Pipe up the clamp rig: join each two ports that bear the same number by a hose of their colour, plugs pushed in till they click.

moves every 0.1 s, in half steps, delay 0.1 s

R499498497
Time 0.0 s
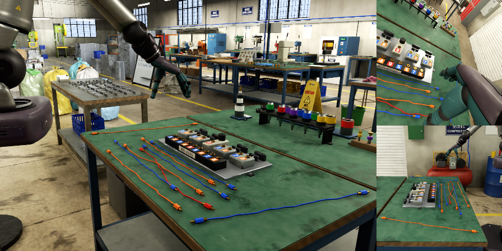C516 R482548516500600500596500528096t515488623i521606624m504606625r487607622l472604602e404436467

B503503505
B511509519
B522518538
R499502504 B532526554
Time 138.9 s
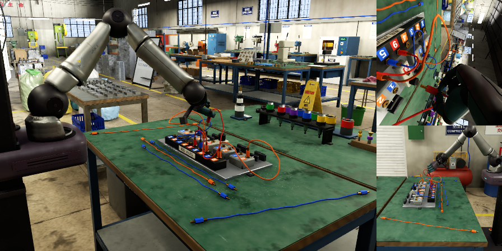C516 R523579565572555542450500586000t516537606i519553608m507545563r490543556l478542551e438488526

R515524635516532463500
R517558610512526470500
R523588579508518478500
R522600546
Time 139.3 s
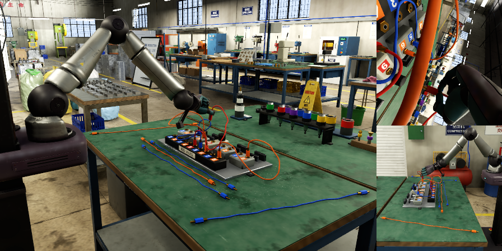C516 R527585586587537532465500594000t516537606i519553608m507545563r490543556l478542551e434497539

R521590522502506493500
R513566510
R510544502t505522485i505480484m500500499r499500499
R506532501t504518489i504483488m500501498r499501498l500501499
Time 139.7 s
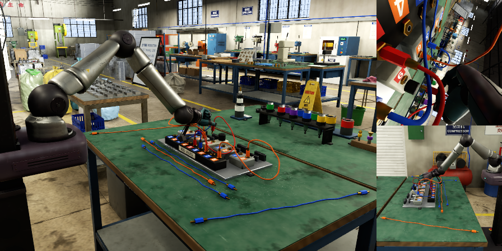C516 R530597589589534530468500595000t516537606i519553608m507545563r490543556l478542551e438507544

R504526499t503514493i503487492
Rt503513493i503488492l500500499
Rm500499501
R500502497r500500501l501499501
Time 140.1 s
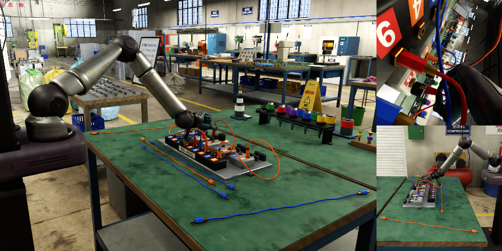C516 R530600590589534530468501595000t516537607i519553608m507546561r489544555l477543550e440510544

hold
hold
hold
hold
R500498497
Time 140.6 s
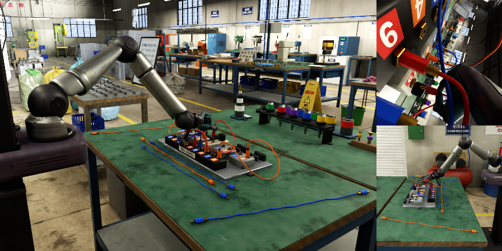C516 R530600590589534530468501595000t516537607i519553608m507545562r490544556l478542551e440510544

R502498496
hold
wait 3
R497506500
R498514501
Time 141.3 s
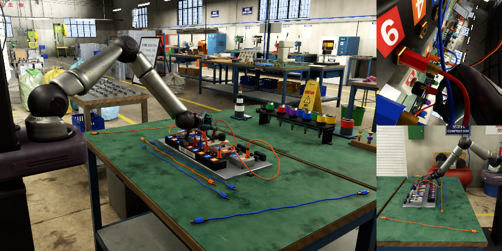C516 R531600589589534530468501595000t516537607i519553608m507545562r490544556l478542551e440510544

R498518501
R498518501
R499514498
R499512498501500502500
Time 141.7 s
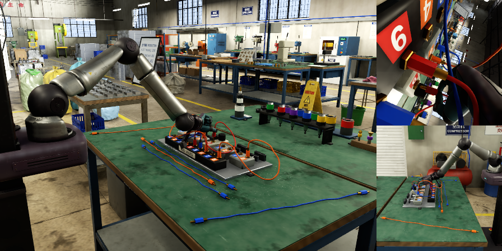C516 R530603590589534530468501595000t516537607i519553608m507545562r490544556l478542551e441513545

R499508496499500506500
R498504491496500514500
R497502490494498518500
R495502488492500522500t503515492i503486491
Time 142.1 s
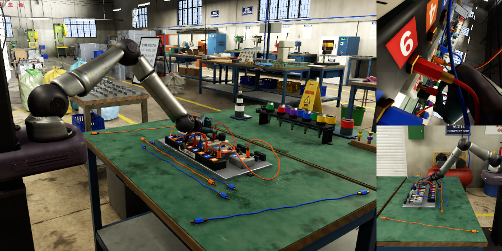C516 R530604590588538530468500595000t516537607i519553608m507545562r490544556l478542551e441512544

R495504488493500523500t504517490i504484489r500499500
R496504485492500525500t504520488i504482487
R496506485492500525500t505522485i505480485
R495506484491500523500t505524483i505478482
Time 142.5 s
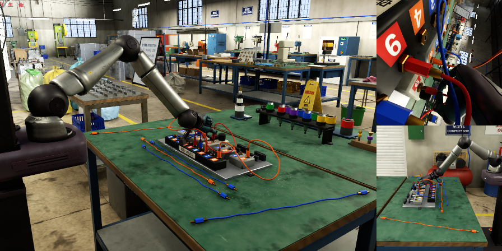C516 R530605589582549529467499594000t516537607i519553609m507545562r490543556l478542551e442509542

Rt505526481i506476480
Ri506476479
R495508491497500505500
Rt505526480
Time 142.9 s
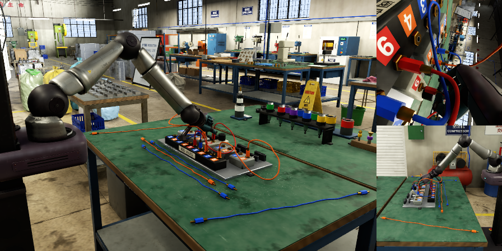C516 R529605588578556527467500594000t517537607i519554609m507545562r490543556l478542551e442507540

hold
hold
hold
R494512489t505527479i507474477
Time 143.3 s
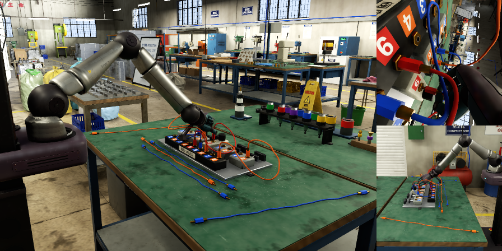C516 R529605588578557527467500594000t517538607i519554609m507545562r490543556l478542551e443507540

R493518488i507474476
R493522485t505527478
R494526487t505527478i507473476
R494526487
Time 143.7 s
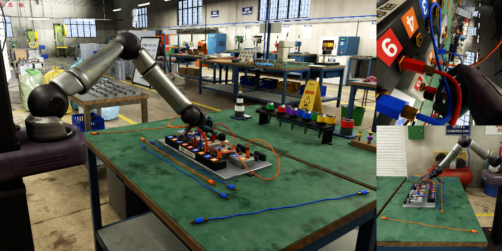C516 R529606587578556527467500594000t517538607i518555610m507545562r490543556l478542551e443508540

R495530488
R494530487
R493532488
R494532487
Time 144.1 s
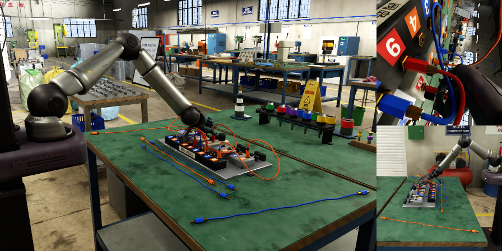C516 R529606587578556528467499594000t517539607i518556609m507545562r490543556l478542551e444509540

R498526488
R498526491
hold
hold
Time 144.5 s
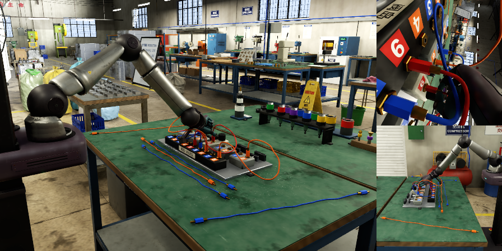C516 R529607587578556528467499594000t517540606i518557609m507545562r490543556l478542551e444509540

hold
hold
R495520494t505524481i507473478m500500501
R495512497t503517488i505479485m500499504r500499502l500499501
R493506498t501501497i501495495m500499506r500498506l501498505
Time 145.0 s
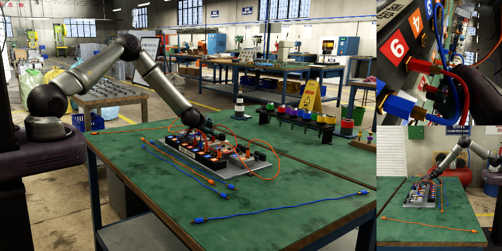C516 R529607587578557527467499594000t517540606i518556609m507545563r490542556l478542551e444509540

R493500501t500491501i499507498m500498508r500499506l501497506
Rt500489502i499509499m500500505r500499504l501499506
Rt500489503i499509500m500500503r500500502
Rt500495500m500500502r500500502l500500502
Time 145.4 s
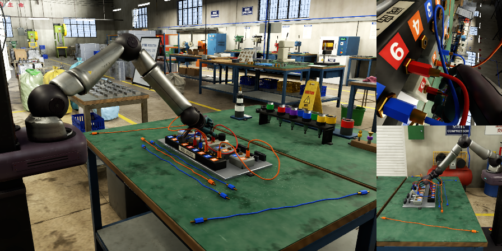C516 R528608587577558527467500594010t517529608i518564608m507544571r490541563l479539558e443508540

Rt500500499i500501500m500500504r500500502l500500502
Rt500502499i500499501r500500502
Rr500500502
hold
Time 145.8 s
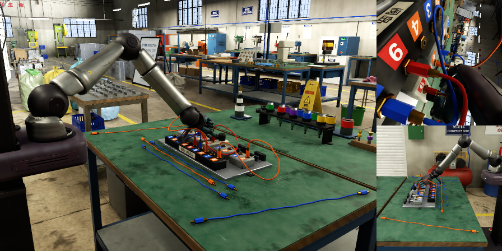C516 R528607587577557527467500594009t517530607i518565608m507543575r490540566l478539560e443508540

Rr500499501
hold
R491490495
R476478489
R465464485e470464498
R459452482
R456434484
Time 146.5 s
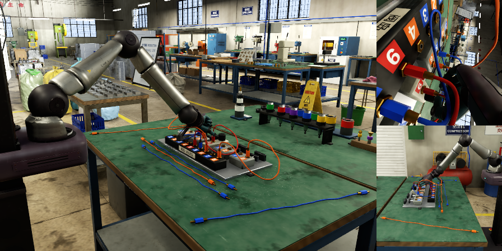C516 R526605586577557527467500595009t517530607i518565608m507543575r490540566l478539560e441505540

R452412482501500502500
R437400489501500504500
R418400500498500510500
R397424520494500518500
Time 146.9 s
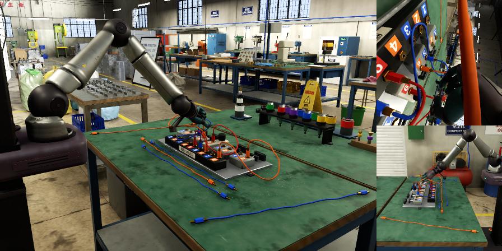C516 R517591584577558527467500594009t517530607i518565608m507543575r490540566l478539560e430490535

R384456538490500526500
R375486553490500532500
R374506561488500536500
R373516565488500536500
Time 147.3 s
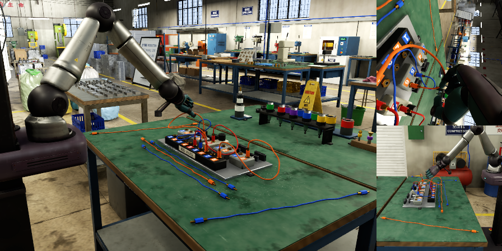C516 R499585590569569524467499594009t517530607i518565608m507543575r490540566l478539560e420481531

R373520565486500537500e466486502
R373522565488500536500
R374522567488502536500
R374522567488502536500
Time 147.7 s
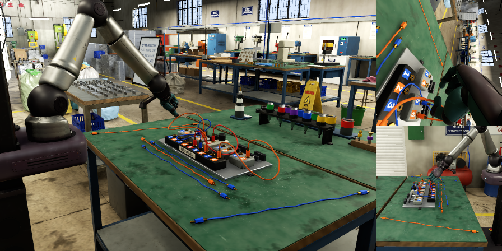C516 R479589601554582519467500595009t517530607i518565608m507544575r490540566l478539560e415479531

R374520567488500536500
R374522567488500536500
R373522565488500536500
R373522565488502536500
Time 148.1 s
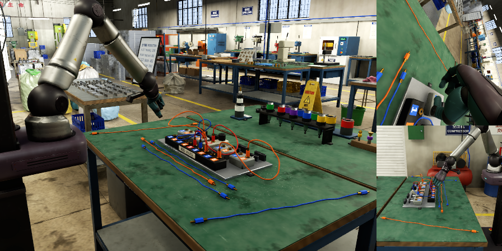C516 R460593612538592513468500595009t517530607i518565608m507544575r490540566l478539560e411481535

R373520565488502536500
R373522565488502536500
R374522567488500536500
R374524567486500537500
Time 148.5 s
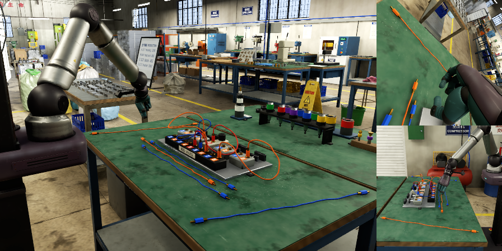C516 R439597622520598507468500595009t517530607i518565608m507544575r490540566l478539560e404485542

R375524566488500536500
R374526564489500537500
R374528564489502537500
R374530564488502536500
